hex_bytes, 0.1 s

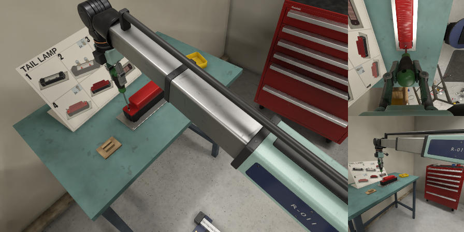R -226 510 584, 0 100 0, 76 0 -65, 33. Base. Camera 733, -5 78 62, 100 7 0

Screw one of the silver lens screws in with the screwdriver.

8008008148008007E3CFD800800800
